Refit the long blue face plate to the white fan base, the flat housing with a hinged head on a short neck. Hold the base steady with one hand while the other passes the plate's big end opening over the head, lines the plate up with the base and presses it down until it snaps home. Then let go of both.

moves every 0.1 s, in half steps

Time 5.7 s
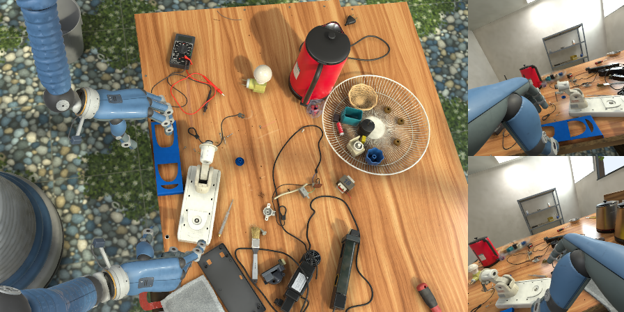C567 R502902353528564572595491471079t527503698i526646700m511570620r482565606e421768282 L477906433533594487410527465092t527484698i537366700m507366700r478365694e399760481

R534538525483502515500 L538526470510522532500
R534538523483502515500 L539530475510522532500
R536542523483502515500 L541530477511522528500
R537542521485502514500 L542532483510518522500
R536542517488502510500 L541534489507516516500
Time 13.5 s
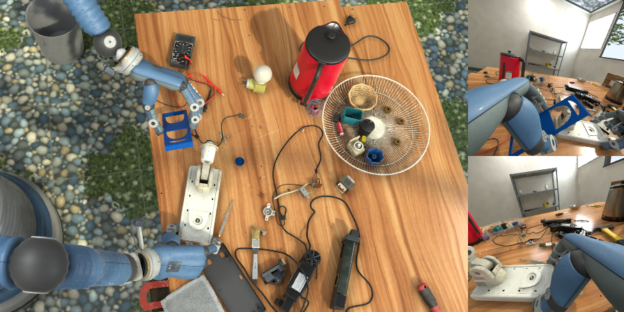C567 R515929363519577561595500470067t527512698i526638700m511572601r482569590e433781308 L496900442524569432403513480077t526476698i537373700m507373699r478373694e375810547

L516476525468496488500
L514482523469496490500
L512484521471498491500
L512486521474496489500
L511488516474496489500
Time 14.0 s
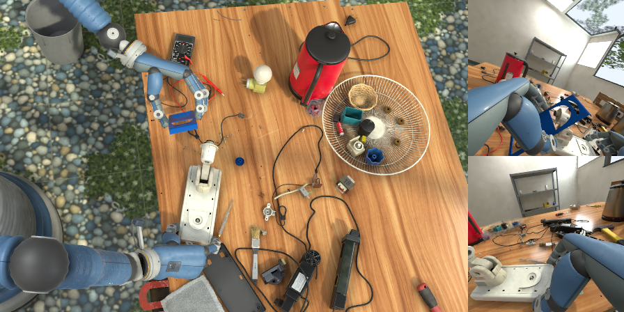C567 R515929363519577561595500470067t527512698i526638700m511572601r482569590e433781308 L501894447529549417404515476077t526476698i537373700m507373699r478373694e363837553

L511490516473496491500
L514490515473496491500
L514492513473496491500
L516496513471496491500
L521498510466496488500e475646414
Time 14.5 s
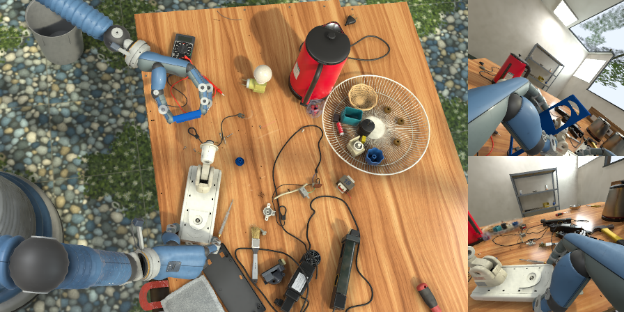C567 R514929363519577561595500470067t527512698i526638700m511572601r482569590e433781308 L504892450532530410405517472077t526476698i537373700m507373699r478373694e354864547

L525502509462494487500e482648391
L528508501458494486500e492642370
L530514493457494488500e508622359
L532520469459494488500e526594358
L534520447463494489500e541564367
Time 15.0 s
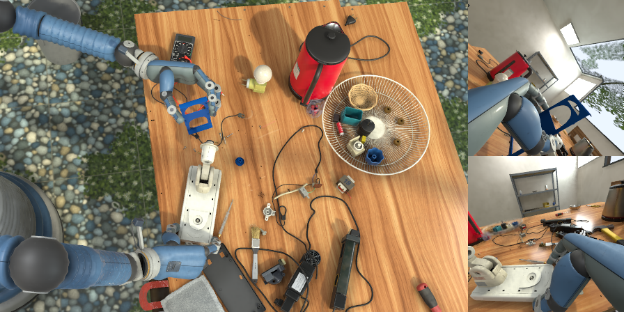C567 R515929363519577561595500470067t527512698i526638700m511572601r482569590e433781308 L510892450534502406407517467077t526476698i537373700m507373699r478373694e353891522

L527516440475494493500e541536400
L518508448e534514439
R496496501 L507500471e521500473
L500496488e514496488
Le511496494
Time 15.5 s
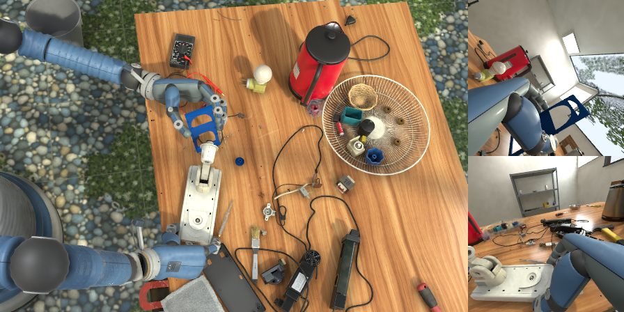C567 R514929363519577561595500470067t527512698i526638700m511572601r482569590e433781308 L516894440536487407409517462077t526476698i537373700m507373699r478373694e358896509

hold
hold
L497496493
L497494485e514496492
L496494477500498500500e514496492
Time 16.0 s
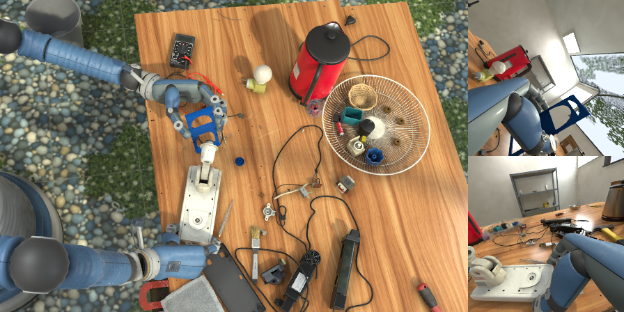C567 R514929363519577561595500470067t527512698i526638700m511572601r482569590e433781308 L516894439536488408409516462077t526476698i537373700m507373699r478373694e358896509

R498496500 L497492473
L496486477
L497482481500500498500
L500478488501500496500e517492495
L500476490e521488498
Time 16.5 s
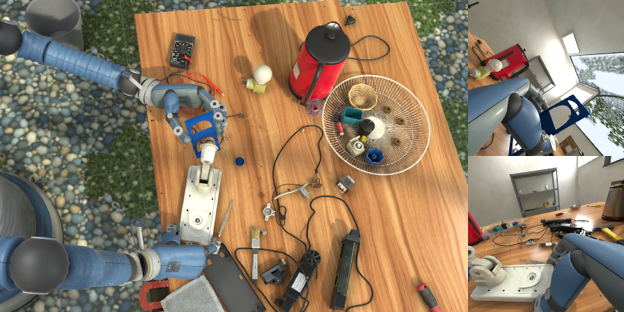C567 R514929363519577561595500470067t527512698i526638700m511572601r482569590e433781308 L516892434537488408409517461077t526476698i537373700m507373699r478373694e358896508

L500472490e520486500
L499472492498502498500e518484499
L499472492500504500500e522482504
L499474492500506502500e523480508
L502474490499506504500e527476509
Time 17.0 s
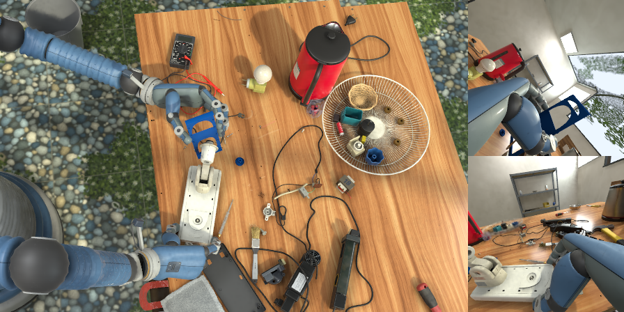C567 R514929362519577561595500470067t527512698i526638700m511572601r482569590e433781308 L516886431535487407409517463077t526476698i537373700m507373699r478373694e361893511

L503474486499508504500e531470510
L507478483501510506500e538460513
L511480484502514509500e550448517
L519482485504522511500e571420521
L525484488506530511500e588398516
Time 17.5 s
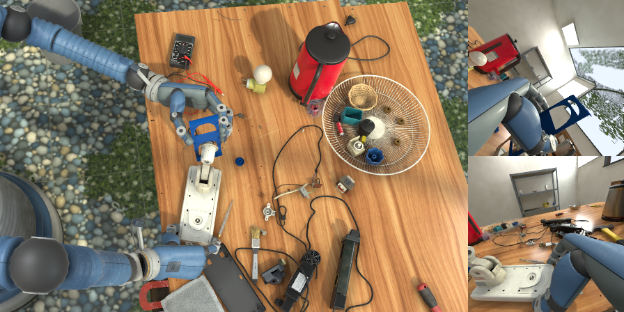C567 R514929362519577561595500470067t527512698i526638700m511572601r482569590e433781308 L519882427526489404405512473077t526476698i537373700m507373699r478373694e369884515

L523484486513534508500e597388504
L516488481519534506500e592392489
L501488472527528499500e574408483
L490488464534520492500e553428489
L483490460537508489500e527448507
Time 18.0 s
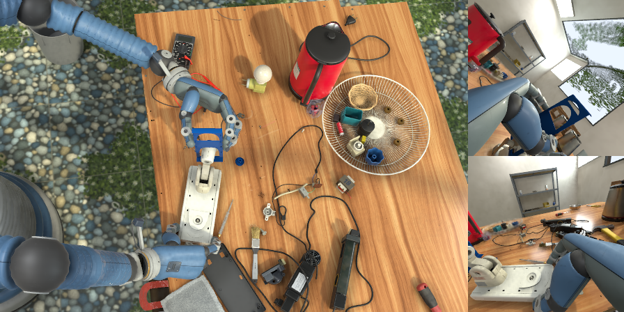C567 R515929363519577561595500470067t527512698i526638700m511572601r482569590e433781308 L520881421501503400401512499077t526476698i537373700m507373700r478373694e386863516

L481494458537498487500
L483498460537494487500
R498496502 L487498461537494489500
L491498460538496493500
L493500460538498495500
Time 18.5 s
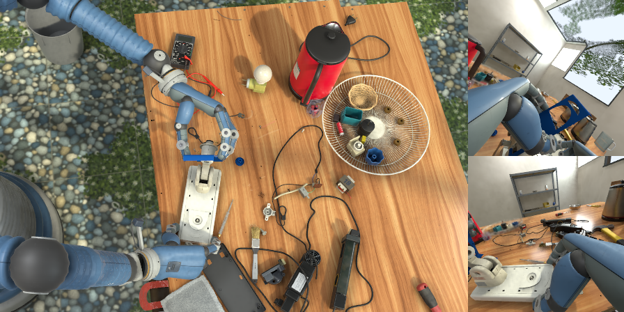C567 R514929363519577561595500470067t527512698i526638700m511572601r482569590e433781308 L518883411506532405402520501077t526476698i537373700m507373700r478373694e387851523

L493502460538498495500
Rt499516499i502484500 L495506462537498497500
L497508463537498499500
R498496500 L498508465538500501500
L498512465540500503500
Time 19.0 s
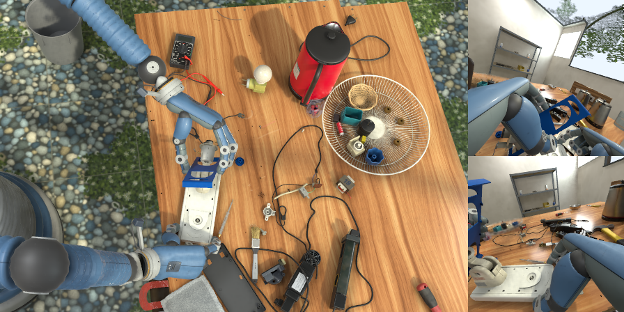C567 R514929363519577561595500470067t526512698i527638700m511572601r482569590e433781308 L518887402508557418402520504077t526476698i537373700m507373700r478373694e396826521

L500512469540500505500
L500512476534502504500
L501506486526502505500
L499504494516502503500
hold
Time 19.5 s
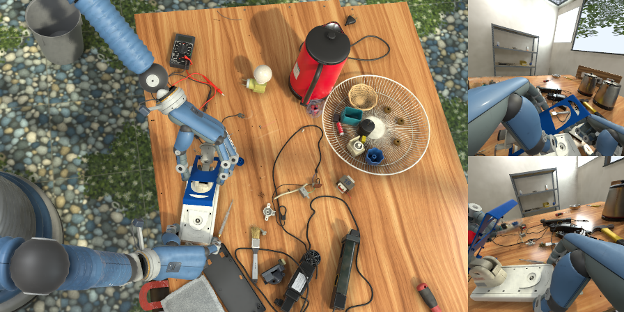C567 R515929362519577561595500470067t526513698i527638700m511572601r482569590e433781308 L518891398505574433401515508077t526476698i537373700m507373700r478373694e404800507

R497496504 L496498501504500499500
hold
hold
L496502491508500501500
L497508485515500505500
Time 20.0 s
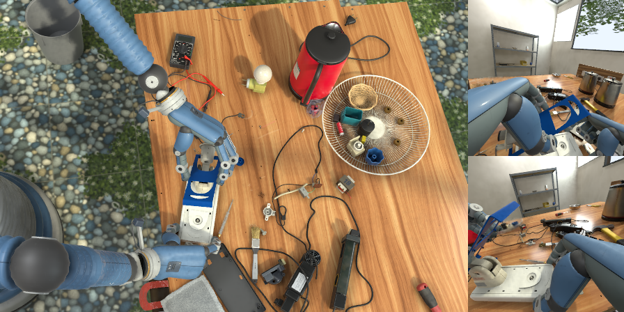C567 R515929363519577561595500470067t526513698i527638700m511572601r482569590e433781308 L518892398506576435401515509077t526476698i537373700m507373700r478373694e404797504

L497512475523502506500
R496496499 L497516471529500507500
L496522469531500506500
L498524469532498504500
L499526473532498504500
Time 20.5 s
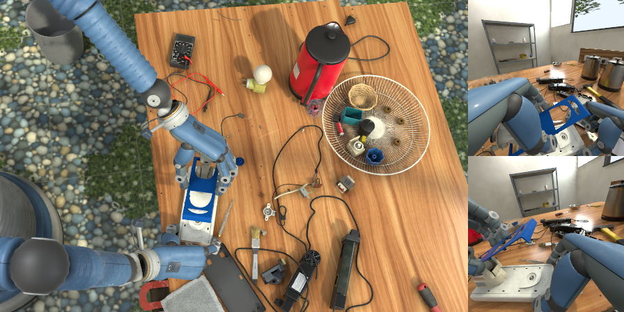C567 R514929362519577561595500470067t526512698i527638700m511572601r482569590e433781308 L518898392500587451401507511077t526476698i537373700m507373700r478373694e408781479

L497528471530500502500
L497532473531500500500
R497496504 L495538475531500498500
L494540479531498496500
L493540480529500495500
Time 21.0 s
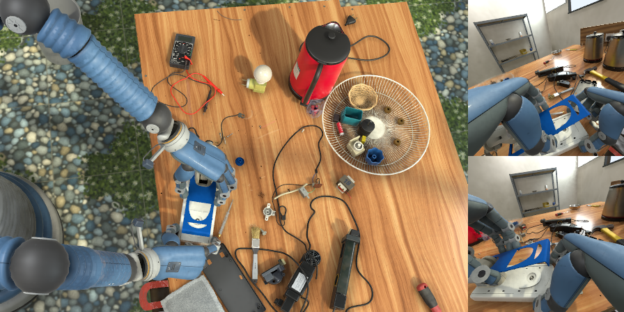C567 R514929362519577561595500470067t526513698i527638700m511572601r482569590e433781308 L517908387499596472401502512077t526476698i537373700m507373700r478373694e407777448

L494530487523500496500
L497520495515500497500e496534442
L496516499511500496500e503534472
L494516501511500498500e506534489
L494516499511500498500e509538496
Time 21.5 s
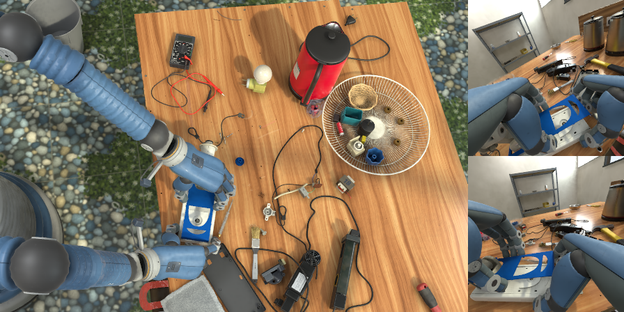C567 R514929362519577561595500470067t526513698i527638700m511572601r482569590e433781309 L517914386500599484401502513077t526476698i537373700m507373700r478373694e405780435

Rt500515500 L498518500511500498500e510542500
L498524502511500498500e514548503
L498528502509500498500e515550507
L497524504507500497500e515546509
R498496502 L497518504e511540508
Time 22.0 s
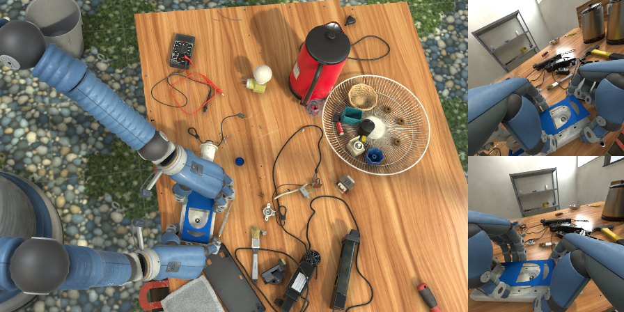C567 R514929362519577561595500470067t526512698i527638700m511572601r482569590e433780309 L518921387501600493401502513077t526476698i537373700m507373700r478373694e406785433

L495510503e510534510
L494504501500500498500e510530510
R498496502
hold
hold
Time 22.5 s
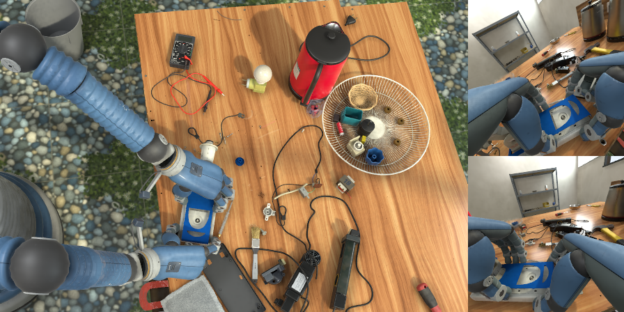C567 R514929362519577561595500470067t526512698i527638700m511572601r482569590e433781309 L518923387502600494401503513077t526476698i537373700m507373700r478373694e406786432

hold
L494498499498500500500
hold
L494498501
hold
hold
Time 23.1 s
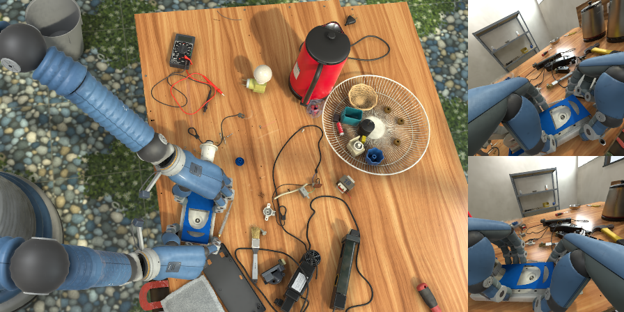C567 R514929362519577561595500470067t526512698i527638700m511572601r482569590e433781309 L517923387502600493401503513077t526476698i537373700m507373700r478373694e406786432

Lt502489499i500505500m500503500r500502500
Rt501516500 Lt501496500i500502500m500501500r500501500
Lt500501500i500499500m500499500r500499500
Lt499502500i500498500m500498500r500498500
Lt499503500i500497500m500497500r500496500
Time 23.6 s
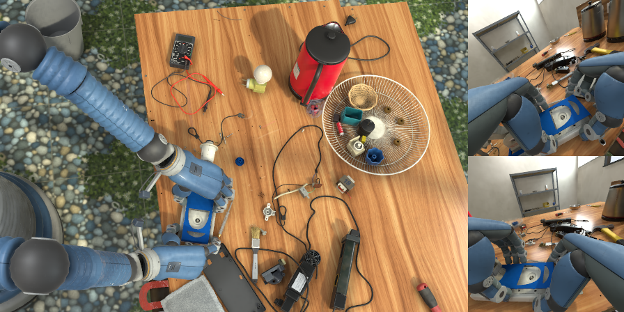C567 R514929362519577561595500470067t527512698i527638700m511572601r482569590e433781309 L517923387502600493401503513080t527478698i537371700m507371700r478372694e406786432

Lt499504500i500496500m500496500r500495500
Lt499505500i500497500
Lt500503500i500499500m500499500
hold
hold
L494494497t500491500i500508500m500509500r500509500
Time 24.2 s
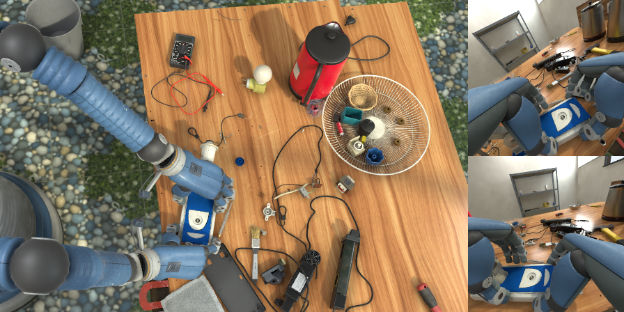C567 R514929362519577561595500470067t527512698i527638700m511572601r482569590e433781309 L517923387502600493401503513088t526482698i537368700m507368700r478368694e406786432

L495492493502500502500t500488500i500512500m500512500r500512500
L496490491t500488500i500512500m500512500r500512500
L497490493t500490500i500512500m500512500r500513500
L496492497500500500500t500491500i500511500m500511500r500506500e510526520
L494494497t500491500i500506500m500506500r500506500e513528519
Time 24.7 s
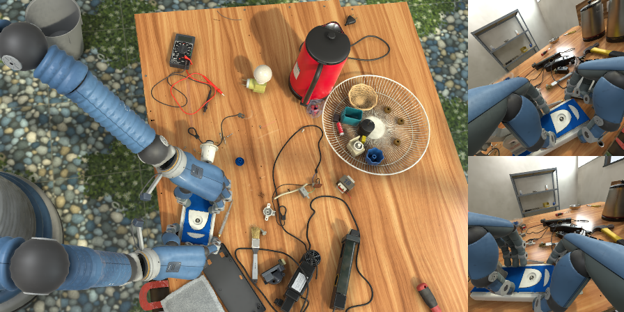C567 R514929362519577561595500470067t527512698i527638700m511572601r482569590e433781309 L518922386501600494401501512051t526465698i537388700m507388700r478386694e406787434

L494496497502500500500t500497500i500504500m500503500r500504500e512530523
Lt500497500m500501500e512530523
Lt500495499i500505499m500503499
L496498501t500498500i500501500m500501500e512530523
L496500499e512532525
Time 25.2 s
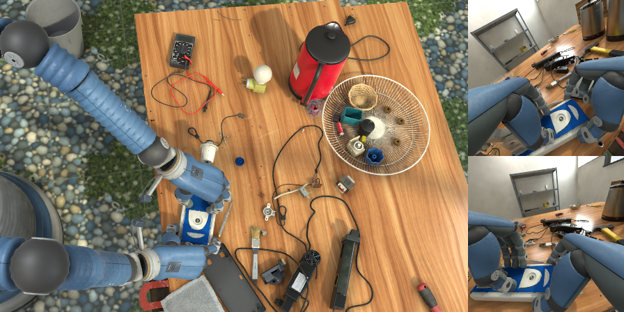C567 R514929362519577561595500470067t527512698i527638700m511572601r482569590e433781309 L517922385500600495401501512042t526459698i537392700m507391699r478390694e407787436

Lt500501500e511532527
hold
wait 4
L494496499
hold
hold
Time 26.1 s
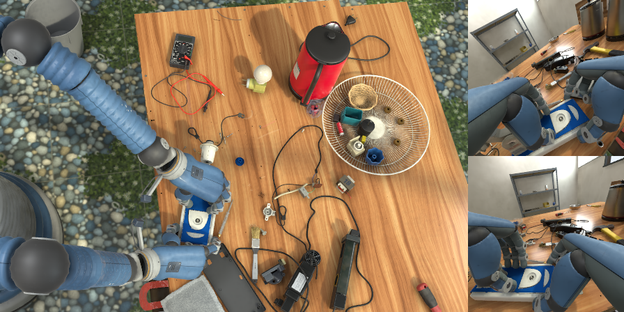C567 R514929362519577561595500470067t527512698i527638700m511572601r482569590e433781309 L518922385500600495401501512044t526460698i537391700m507390700r478390694e408788438

L494502499
L494516499
L494528499
L494536499
L492548501
